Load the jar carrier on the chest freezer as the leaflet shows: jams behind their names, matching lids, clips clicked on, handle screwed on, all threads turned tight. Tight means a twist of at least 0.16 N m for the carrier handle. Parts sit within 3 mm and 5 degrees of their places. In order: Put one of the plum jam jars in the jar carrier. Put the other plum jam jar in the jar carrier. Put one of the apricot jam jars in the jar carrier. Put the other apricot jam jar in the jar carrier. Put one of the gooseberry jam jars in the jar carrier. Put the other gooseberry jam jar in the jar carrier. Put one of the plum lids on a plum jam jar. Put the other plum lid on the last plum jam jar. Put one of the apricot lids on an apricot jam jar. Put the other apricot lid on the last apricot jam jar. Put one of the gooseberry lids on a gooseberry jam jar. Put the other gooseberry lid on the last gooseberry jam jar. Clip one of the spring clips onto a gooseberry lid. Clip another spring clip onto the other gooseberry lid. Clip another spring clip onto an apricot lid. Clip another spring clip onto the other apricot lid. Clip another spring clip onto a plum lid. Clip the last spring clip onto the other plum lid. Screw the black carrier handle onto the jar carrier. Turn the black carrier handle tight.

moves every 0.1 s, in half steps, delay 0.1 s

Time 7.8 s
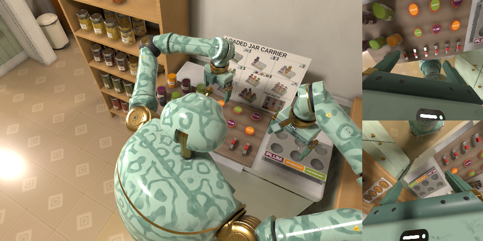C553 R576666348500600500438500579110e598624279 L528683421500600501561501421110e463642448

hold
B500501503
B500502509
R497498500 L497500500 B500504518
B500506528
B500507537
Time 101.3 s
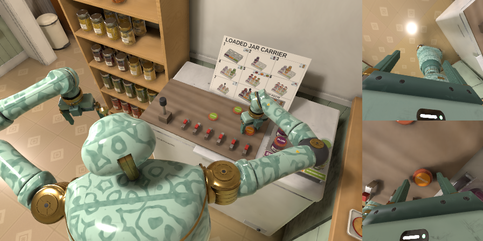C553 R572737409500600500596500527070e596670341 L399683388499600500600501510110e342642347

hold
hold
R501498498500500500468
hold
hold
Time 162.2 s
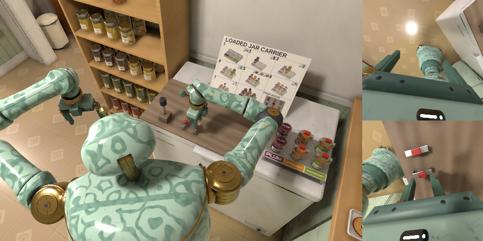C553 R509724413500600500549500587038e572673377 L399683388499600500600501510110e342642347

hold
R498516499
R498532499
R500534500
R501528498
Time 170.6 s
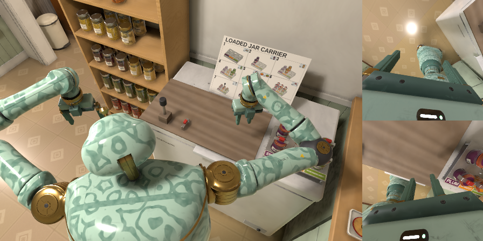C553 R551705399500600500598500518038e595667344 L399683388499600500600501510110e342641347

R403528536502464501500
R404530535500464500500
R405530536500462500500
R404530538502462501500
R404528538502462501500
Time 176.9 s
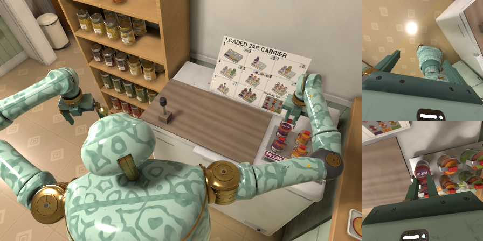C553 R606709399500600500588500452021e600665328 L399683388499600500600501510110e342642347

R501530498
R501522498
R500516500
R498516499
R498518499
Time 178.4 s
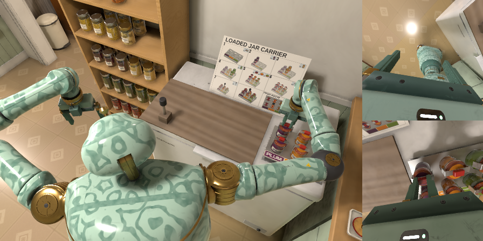C553 R606715400500600500588500452021e600665327 L399683388499600500599501510110e342641347

R500504497
R500504497
R500502497500500500513
hold
hold
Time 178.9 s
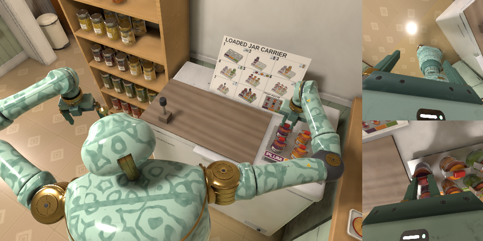C553 R606716399500600500588500452034e600665327 L399683388499600500600501510110e342641347

R500500500
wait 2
R497478500
R493452502500500500522
R478430505500492500500
R460420508498482499500
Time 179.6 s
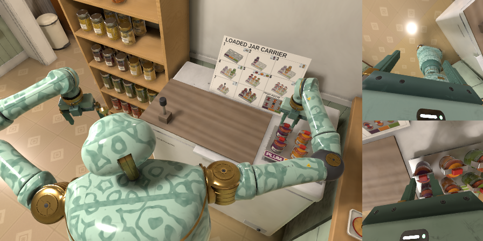C553 R605709400500600500588500452056e600665328 L399683388499600500599501510110e342642347

R436426515498478499500
R415438521500478500500
R401456522500478500500
R393474523500478500500
R392488525499480502500e484496554
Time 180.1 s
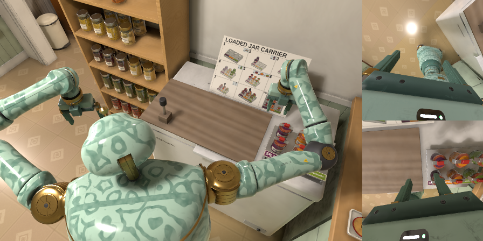C553 R584693405500600501596500471056e597665340 L399683388499600500599501510110e342641347

R392496525499480502500e481488554
R390498526499478502500e477486556
R390500526500478500500e472486560
R389502525502478501500
R390502523500478503500
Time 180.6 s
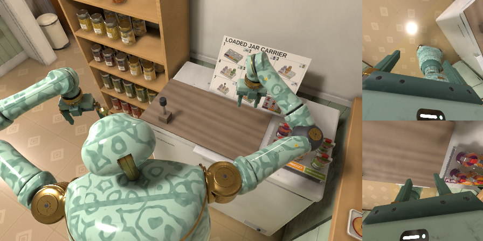C553 R554692412501600500600499490056e590662356 L399683388499600500599501510110e342641347

R392504525499478502500
R390504526499480502500e444488571
R390502526502480501500
R390500526502480501500
R389502525500478503500
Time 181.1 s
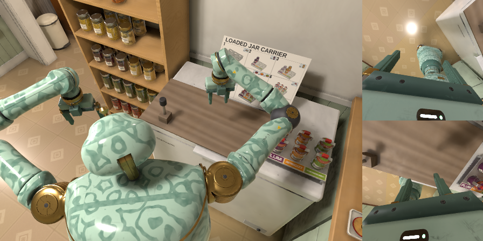C553 R525692419501600500599499510056e574660375 L399683388499600500599501510110e342642347

R390504526500478503500
R390504526502478501500
R392502525502478501500
R390502526502478501500
R392504528502480501500
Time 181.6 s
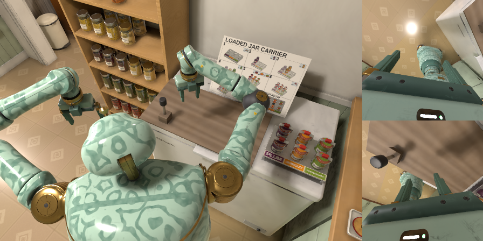C553 R495693425500600500595500531056e550658389 L399683388499600500599501510110e342641347

R399506525502480501500
R410506522502478501500
R432508517502478501500e432506514
R454510512502480501500
R476508507
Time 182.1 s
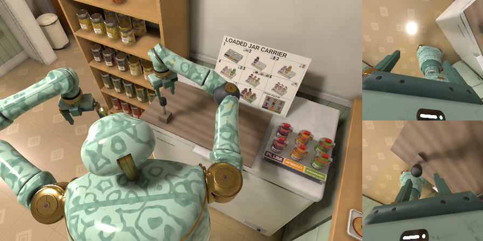C553 R471695431501600499587500549056e530658394 L399683388499600500600501510110e342642347

R493502502502496501500
hold
hold
R500518497
R499538494
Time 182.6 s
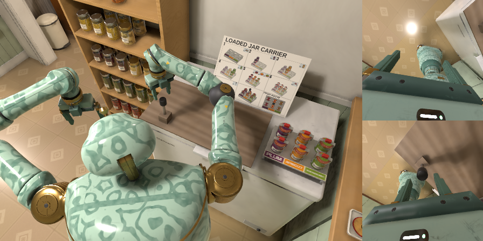C553 R469696431500600500586500552056e529659394 L399683388499600500600501510110e342642347

R501550496
R501554498
R501546498
R500534500
R498520499
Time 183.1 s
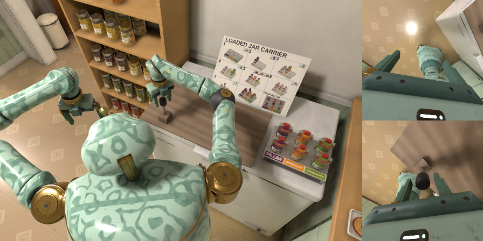C553 R469709431500600500586500552056e531667394 L399683388499600500600501510110e342642347

R500510497
hold
hold
R500498500500500500464
hold
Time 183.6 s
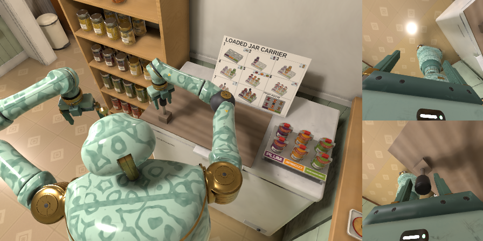C553 R469711431500600500586500552056e531668394 L399683388499600500600501510110e342642347

hold
hold
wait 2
R501488498
R501476498
R501460498
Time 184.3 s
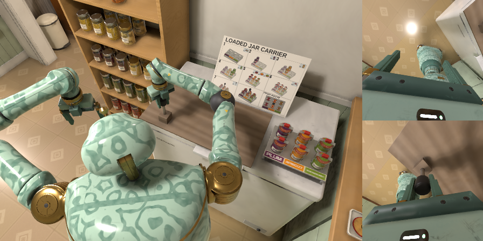C553 R469710431500600500586500552032e531666394 L399683388499600500600501510110e342642347

R500450497
R498454499
R500468500
R501484498
hold
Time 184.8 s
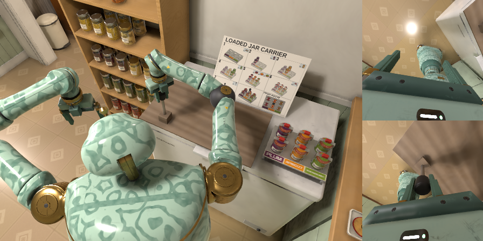C553 R469700431500600500586500552032e530660394 L399683388499600500600501510110e342642347

hold
hold
R500492500 L500494497
R500478497e501466493 L500480497e503468490
R501462496e500436484 L501464496e507442482
R501446496e498420480 L502448494503500500500e509430479
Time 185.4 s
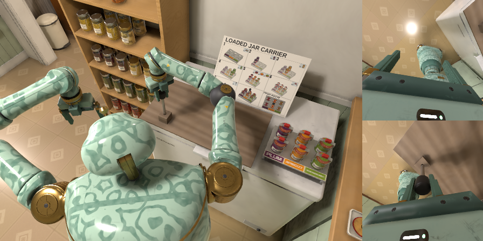C553 R469698431500600500586500552032e530657393 L399682388499600500599501510110e342639346

R501446496e494424482 L501446496e510436482
R500454500e493436484 L500454500e509446486
R499462502e493446486 L500462503e508452491
R500464500e493450486 L500464500e508452491
R501462498e493446486 L500462497e508452491
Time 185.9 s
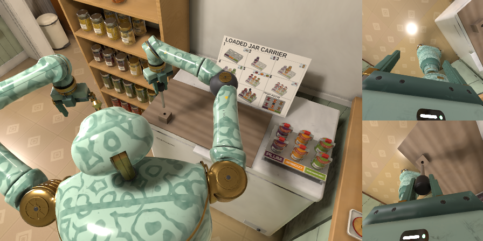C553 R469684431500600500585500552032e528636388 L399668388499600501599501510110e345620341

R500468500e492452488 L500470500500500500500e506456492
Re494466492 Le505470497
hold
R502500501 L500500500
L500498500500500500500
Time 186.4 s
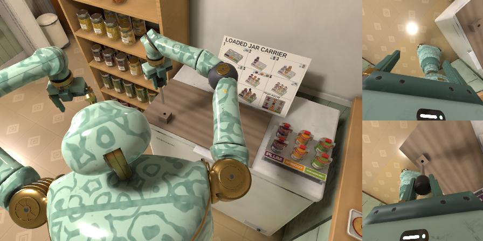C553 R469680431500600500585500552032e526629386 L399663388499600500599501510110e346614340

hold
hold
R515492491500498500500
R534486487500494500500
R560486477499492502500
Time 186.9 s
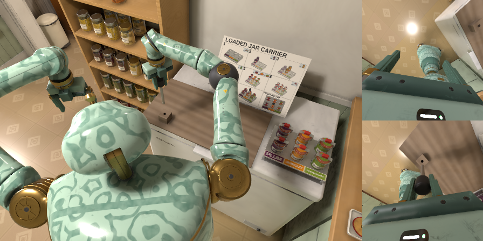C553 R471679430500600501585500553032e531628386 L398663388499600500599501510110e346614340

R584492468497492500500
R597496464498492499500
R604496461498492499500
R606498460497492500500
R606498460497490500500
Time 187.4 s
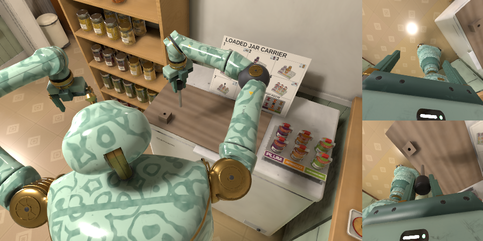C553 R495677422500600501581500559032e557627378 L399663388499600500600501510110e346614340

R607498461498490499500
R607498461498492499500
R607498461498492499500
R607498461498492499500
R607498461498492499500
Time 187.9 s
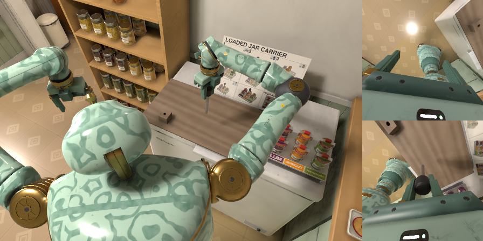C553 R524677412500600500575500566032e580629361 L399663388499600500599501510110e346614340

R604498461500490500500
R604498461500490500500
R606498463498492499500
R606498463498492499500
R605498464498492499500
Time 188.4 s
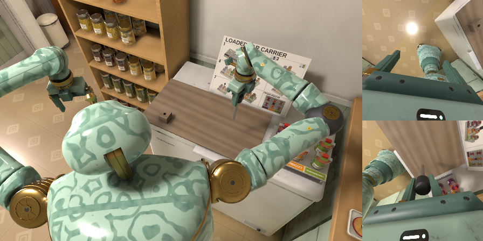C553 R553677402499600500570500572032e594635340 L399663388499600500599501510110e346614340

R607498464500490497500
R607498464500490497500
R606500463498492499500
R606500463498492499500
R607498464498492499500
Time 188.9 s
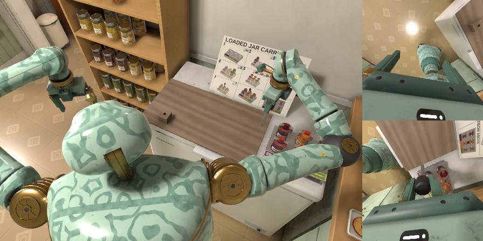C553 R579677393499600500564500577032e600644326 L399663388499600500599501510110e346614340

R609498462500492497500
R609498462500492497500
R609500462498492499500
R596518465498492499500e503500474
R581542471500490497500e501496470 Le500498500
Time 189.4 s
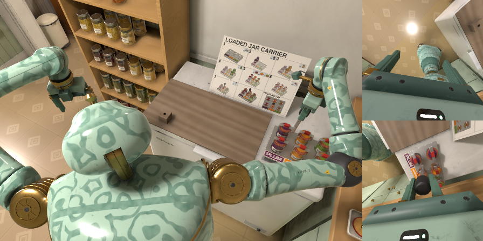C553 R611678382498600500558501582032e601650315 L399663388499600500599501510110e346613340

R552566481500490497500e502500473
R519580492500492497500
R503572500500492500500
R500552500502492501500
R498528499
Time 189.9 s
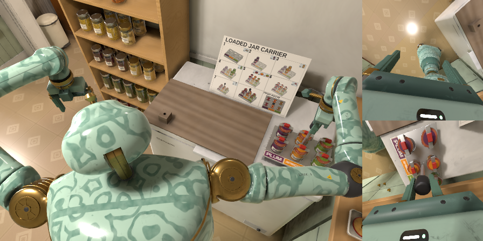C553 R619696379499600499550501586032e601651310 L399663388499600500599501510110e346613340

R498510499500498500500
hold
hold
R503502503
R506506505
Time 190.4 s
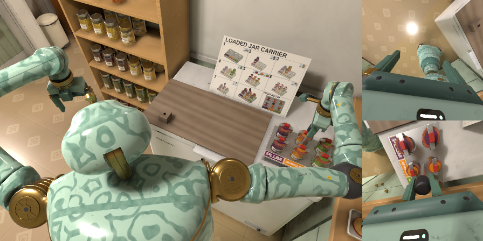C553 R620698379500600500549501587032e601652310 L399663388499600500599501510110e346613340

R505510504
R502514501
R500512500
R498506499
R500506497
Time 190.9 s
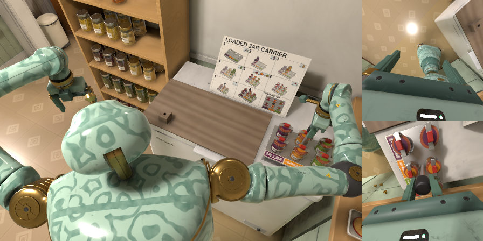C553 R620702380500600499549501587032e601652311 L399663388499600500599501510110e346613340

R500506497
R500506500
R500506500500508500500
R500502500501544498500
R500502500500584500500e498510499
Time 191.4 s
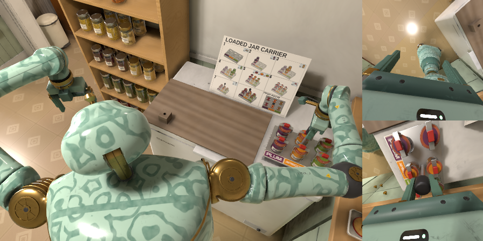C553 R620703380500600500551501586033e601652310 L399663388499600500600501510110e346613340

R502502501500604500500
R500502500498606499500
R500502500498606499500e499508502
R502502501498606499500
R502502501500608500500
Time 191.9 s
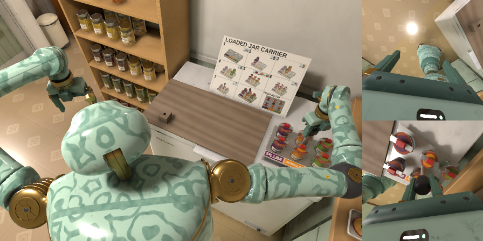C553 R620703380499600500600501504032e601654311 L399663388499600500599501510110e346614340

R502502501500608497500e499510502
R502502501498606499500
R502502501498608499500
R502502501498606499500e497512500
R502502501498606499500
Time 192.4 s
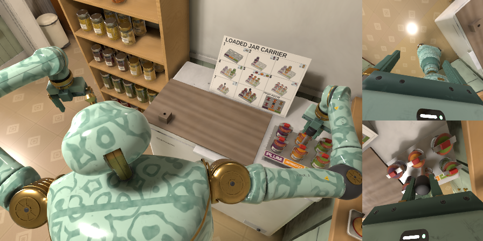C553 R620703380499600500556500417032e601657311 L399663388499600500599501510110e346613340

R502502501498606499500
R502502501498608499500e502492501
R500502500498608499500
R500502500498606499500
R500502500497606500500
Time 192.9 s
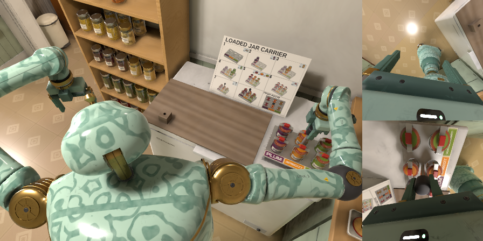C553 R620703380500600501460501408032e601657310 L399663388499600500599501510110e346613340

R500502500497606500500
R500502500497608500500
R500502500499608502500
R500502500499606502500
R500502500499606502500
